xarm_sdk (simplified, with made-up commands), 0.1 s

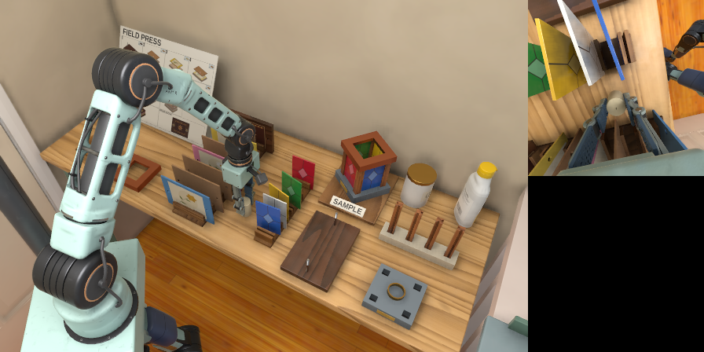R 368 337 876, 0 -1 -100, -66 -75 0, 34. Base. Camera 319 -455 1846, 9 67 -73, 98 -17 -3
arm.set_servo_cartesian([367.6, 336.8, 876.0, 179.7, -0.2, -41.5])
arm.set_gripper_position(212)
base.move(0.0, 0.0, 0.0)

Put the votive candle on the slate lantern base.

arm.set_servo_cartesian([367.6, 336.7, 918.3, 179.7, -0.2, -41.4])
arm.set_gripper_position(177)
